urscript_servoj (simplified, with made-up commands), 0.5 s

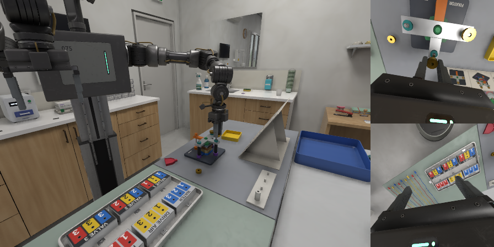R joints 140 12 -134 117 -43 31 -172, 459 -140 387, 0 0 -100, 0 100 0, 110. L joints 83 60 -100 95 -74 -5 135, 477 462 133, 0 0 -100, -19 98 0, 25. Torso joints 881. Camera 1003 -117 465, -76 55 -33, 59 80 -3
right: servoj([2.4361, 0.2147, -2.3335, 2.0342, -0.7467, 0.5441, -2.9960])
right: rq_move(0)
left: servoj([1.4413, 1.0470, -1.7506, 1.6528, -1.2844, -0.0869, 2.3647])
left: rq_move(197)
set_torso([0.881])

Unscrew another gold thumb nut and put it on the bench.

right: servoj([2.4289, 0.2148, -2.3355, 2.0369, -0.7450, 0.5346, -2.9951])
left: servoj([1.4700, 0.9132, -1.8957, 1.4423, -1.1651, -0.0162, 1.2693])
left: rq_move(255)
set_torso([0.884])
